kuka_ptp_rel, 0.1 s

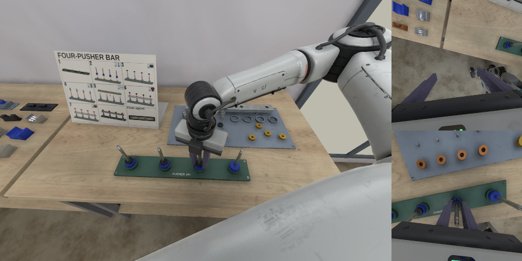R joints 97 36 -104 123 -91 78 -51, 348 -115 46, 0 0 -100, -67 -74 0, 28. L joints -12 118 22 97 118 -94 17, 391 443 257, 0 0 -100, 0 -100 0, 128. Torso joints 382. Base. Head -20 50. Camera 142 -26 479, 61 -22 -76, -34 -94 0

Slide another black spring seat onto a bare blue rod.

R: PTP_REL {A1 0.00, A2 -0.02, A3 0.01, A4 0.09, A5 -0.02, A6 0.01, A7 0.12}
R: GRIP(40.0)
L: PTP_REL {A1 0.06, A2 -0.04, A3 -0.02, A4 0.04, A5 -0.02, A6 -0.02, A7 0.01}
